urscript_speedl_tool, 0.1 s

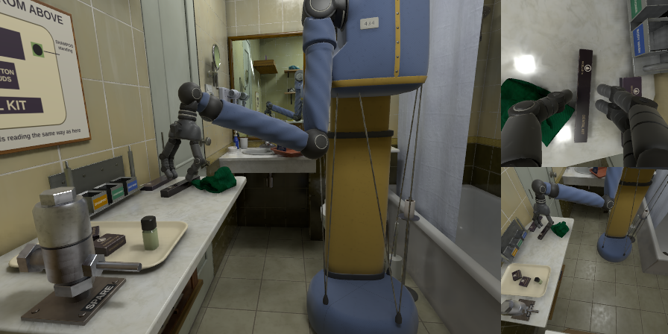R -239 203 884, -16 97 -19, -94 -10 33, 41, tips 0 -32 176, 15 31 178, -15 31 178. Base. Camera 254, -1 21 98, 100 4 0

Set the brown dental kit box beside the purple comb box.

speedl(in_tool([-0.029, -0.006, 0.078, 0.14, -0.14, 0.02]), a=5)
rq_move(186)
set_thumb([0.000, 0.000, 0.000])
set_index([0.000, 0.000, 0.000])
set_middle([0.000, 0.000, 0.000])
set_base([0.000, 0.000, 0.00])
